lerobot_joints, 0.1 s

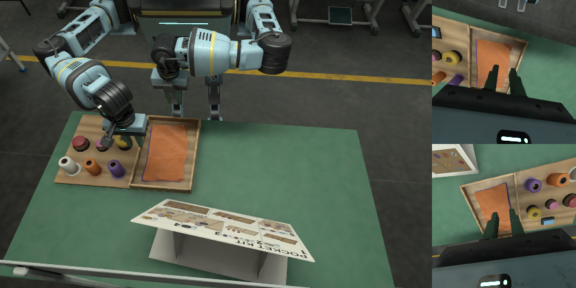R joints 119 24 -84 78 93 -99 -123, 573 -135 222, 0 0 -100, -6 -100 0, 24. L joints 124 10 -88 104 100 -90 91, 387 -32 212, 1 -1 -100, 7 100 -1, 24. Torso joints 435. Base. Camera 1006 114 920, -52 0 -85, 0 100 0
{"right_j1.pos": 118.5, "right_j2.pos": 24.4, "right_j3.pos": -83.7, "right_j4.pos": 77.7, "right_j5.pos": 92.7, "right_j6.pos": -98.9, "right_j7.pos": -123.0, "right_grip.pos": 22, "left_j1.pos": 123.9, "left_j2.pos": 9.7, "left_j3.pos": -88.3, "left_j4.pos": 104.3, "left_j5.pos": 100.4, "left_j6.pos": -90.3, "left_j7.pos": 91.1, "left_grip.pos": 22, "t1.pos": 434.6, "forward.pos": 0.0, "left.pos": 0.0, "turn_left.pos": 0.0}

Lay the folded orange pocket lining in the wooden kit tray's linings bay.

{"done": true}
